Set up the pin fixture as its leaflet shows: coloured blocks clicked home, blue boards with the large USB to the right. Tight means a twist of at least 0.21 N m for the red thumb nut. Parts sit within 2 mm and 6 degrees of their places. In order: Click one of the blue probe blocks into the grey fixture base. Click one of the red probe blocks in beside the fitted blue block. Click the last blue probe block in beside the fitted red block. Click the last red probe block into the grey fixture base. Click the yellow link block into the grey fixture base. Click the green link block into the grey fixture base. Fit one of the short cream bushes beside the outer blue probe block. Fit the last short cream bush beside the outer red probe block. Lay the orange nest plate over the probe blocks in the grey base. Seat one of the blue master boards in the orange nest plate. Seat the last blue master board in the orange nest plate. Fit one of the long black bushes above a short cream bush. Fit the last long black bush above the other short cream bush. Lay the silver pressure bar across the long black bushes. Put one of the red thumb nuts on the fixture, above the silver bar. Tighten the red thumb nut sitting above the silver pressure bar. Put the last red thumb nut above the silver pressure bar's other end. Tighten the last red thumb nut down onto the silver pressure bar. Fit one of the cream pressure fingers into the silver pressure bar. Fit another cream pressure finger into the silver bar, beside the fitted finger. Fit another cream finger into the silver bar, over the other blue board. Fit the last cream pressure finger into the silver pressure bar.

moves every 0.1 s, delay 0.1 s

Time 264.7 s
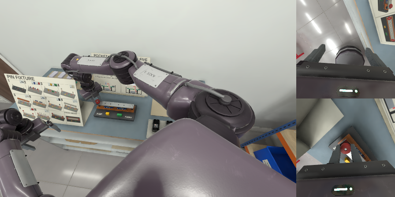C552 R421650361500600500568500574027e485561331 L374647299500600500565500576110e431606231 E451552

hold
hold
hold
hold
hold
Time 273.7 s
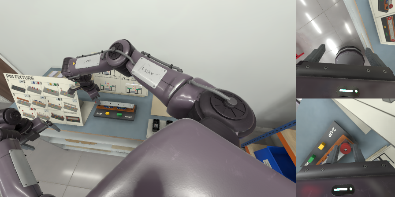C552 R421649361500600500430500572038e485551331 L375646299500600500565500576110e432606231 E451552

hold
R503501498500501500462
R502499498
hold
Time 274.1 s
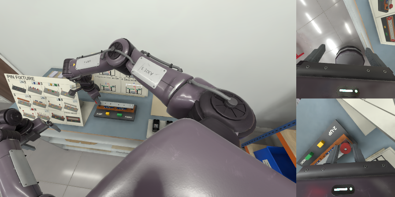C552 R421650361500600500430500571038e486552331 L374647299500600500565500576110e432606231 E451552

R502499498500500500500
R502499498
hold
R502499498500503500500
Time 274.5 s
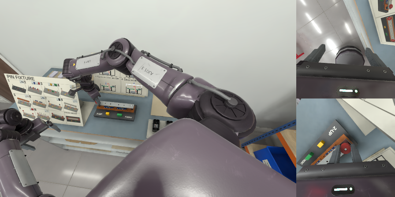C552 R421650361500600500430500571027e486552331 L374647299500600500565500576110e432606231 E451552

R502499498500521500500
R502499498500540500500
R502499498500548500500
R502499498500550500500
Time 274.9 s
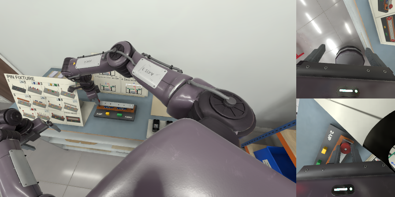C552 R421650360500600500463500593027e486554331 L374647299500600500565500576110e432606231 E451552

R502499498500550500500
R502499498500550501500
R502499498500550501500
R502499498500546500500
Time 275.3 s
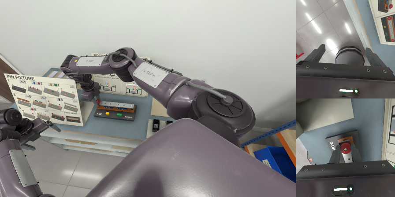C552 R421650361500600500538500593027e486558331 L375647299500600500565500576110e432606231 E451552

R502499498500528500500
R502499498500510500500
hold
hold
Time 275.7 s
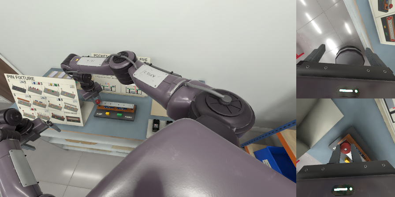C552 R421650361500600500568500574027e485561330 L374647299500600500565500576110e431606232 E451552

R502499498500499500511
hold
hold
hold
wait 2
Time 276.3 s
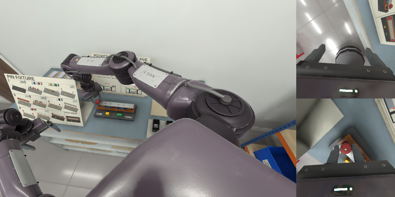C552 R421650361500600500567500574038e485561330 L374647299500600500565500576110e431606231 E451552

R503499497500497500500
R503498497500479500500e497494497
R503498498500460500500
R503498498500452500500
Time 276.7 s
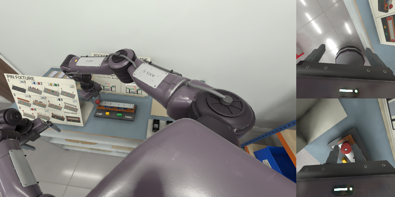C552 R421650361500600500541500591038e485558331 L374647299500600500565500576110e432606231 E451552

R502499498500450501500
R502500498500450500500
R503499499500450500500
R502499498500450500500
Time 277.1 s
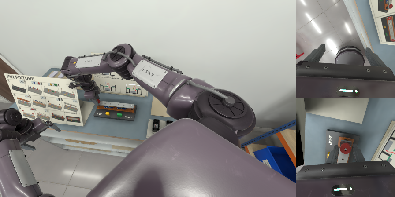C552 R421650361500600500467500594038e485555331 L374647299500600500565500576110e432606231 E451552

R502499498501454500500
R502499498500472500500
R502499499500490500500
hold
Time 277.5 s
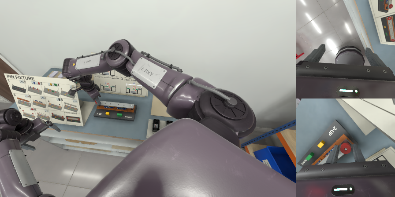C552 R421650361500600500430500571038e485552331 L374647299500600500565500576110e432606232 E451552

R502499498500500500462
hold
hold
hold
hold
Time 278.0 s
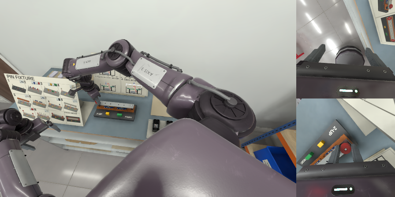C552 R421650361500600500429500571027e485552331 L374647299500600500565500576110e432606231 E451552

hold
R502499498500504500500
R502499498500522500500
R502499498501540500500
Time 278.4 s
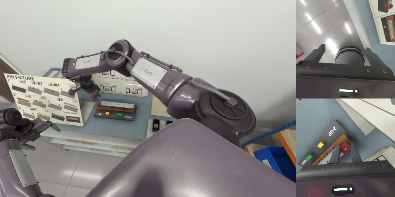C552 R421650361500600500434500575027e485552331 L374647299500600500565500576110e432606231 E451552

R502499498501548500500
R502499498500550500500
R502499498500550500500
R502499498501549500500
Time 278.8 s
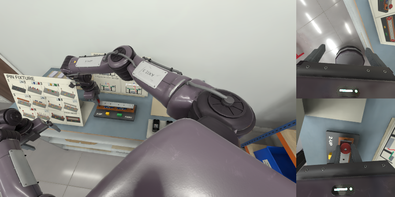C552 R421650361500600500501500600027e485557331 L374647299500600500565500576110e432606231 E451552

R502499498501549500500
R502499498501546500500
R502499498501529500500
R502499498501510500500
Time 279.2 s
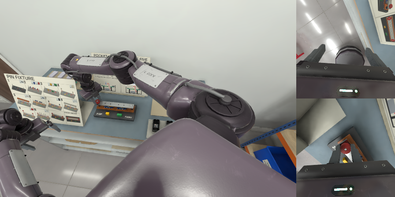C552 R421650361500600500564500577027e485561330 L374647299500600500565500576110e431606231 E451552

hold
hold
R502499498500500500511
hold
hold
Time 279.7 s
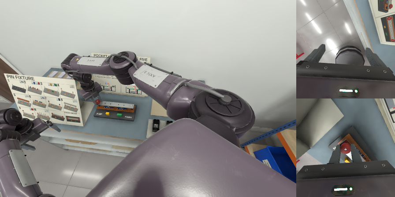C552 R421650361500600499567500574027e485561330 L374647299500600500565500576110e431606231 E451552

hold
hold
hold
R503499497501488500500
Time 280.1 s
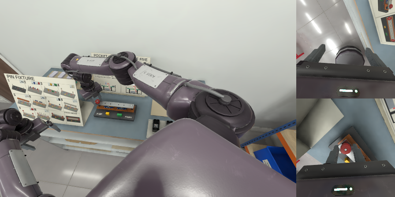C552 R421650361500600500567500574038e485561330 L374647299500600500565500576110e432606231 E451552

R503498497501468500500
R503498498500455500500e496492497
R502499498500451500500
R503499498500451500500
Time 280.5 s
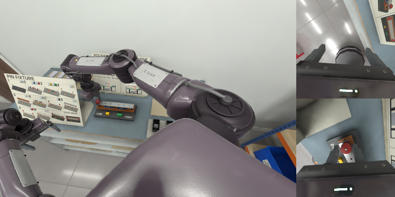C552 R421650361500600500532500595038e486559331 L374647299500600500565500576110e432606231 E451552

R503499498500450500500
R502499499500450500500
R502499498500451500500
R502499497500462500500
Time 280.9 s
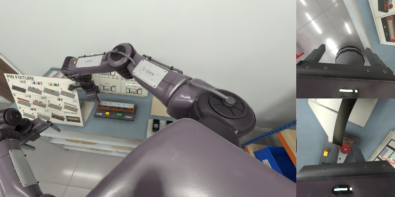C552 R421650361500600500458500591038e486555331 L374647299500600500565500576110e432606231 E451552

R502498499500482500500
R502499498
hold
R502499498500500500462
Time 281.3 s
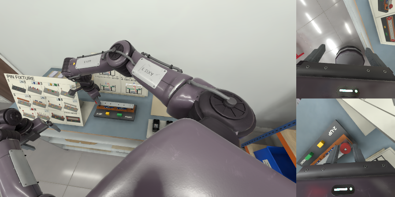C552 R421650361500600500429500571038e486553331 L374647299500600500565500576110e432606232 E451552

R502499499
hold
hold
hold
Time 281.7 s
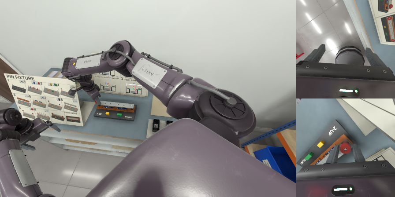C552 R421650361500600500429500571032e485553331 L374647299500600500565500576110e432606231 E451552

hold
R502499498500512500500
R502499498500532500500
R502499498500545500500
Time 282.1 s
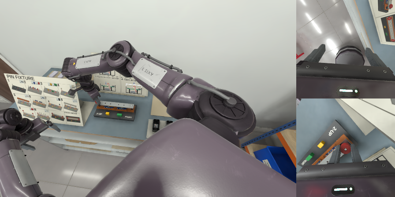C552 R421650361500600500434500576027e485554331 L374647299500600500565500576110e432606231 E451552

R502499498500549500500e497509494
R502499498501550500500
R502499498500550500500
R502499498500550500500
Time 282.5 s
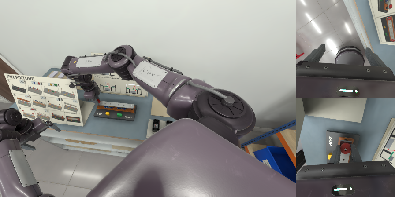C552 R421650361500600500510500600027e486558331 L374647299500600500565500576110e432606231 E451552

R502499498500550500500
R502499498500538500500
R502499498500518500500
hold
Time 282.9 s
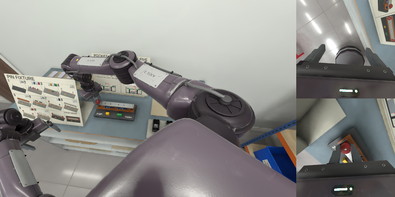C552 R421650361500600500566500575027e485561330 L374647299500600500565500576110e431606231 E451552

hold
R502499498500500500511
Re495499495
hold
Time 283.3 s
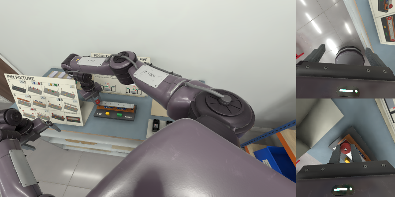C552 R421650361500600500568500574027e485561331 L374647299500600500565500576110e431606232 E451552

hold
hold
hold
R503499497501496500500
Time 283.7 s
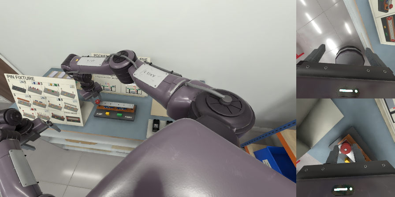C552 R421650361500600500568500574038e485560330 L374647299500600500565500576110e431606231 E451552

R503499497501478500500
R503499498500460500500
R502499498500452500500
R502499498500450500500
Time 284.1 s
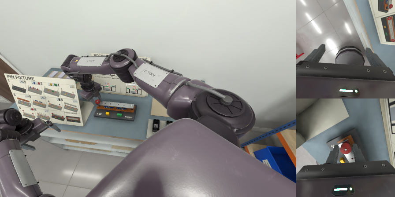C552 R421650361500600500541500591038e486559331 L374647299500600500565500576110e431606231 E451552

R502498498500450500500e494491496
R502499498500450500500
R502498498500450500500
R503499498500454500500
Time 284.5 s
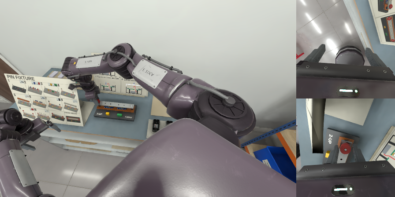C552 R421651361500600500467500594038e486555331 L374647299500600500565500576110e432606231 E451552

R502499499501472500500
R502499498501490500500
R502499498
R502499498500501500462
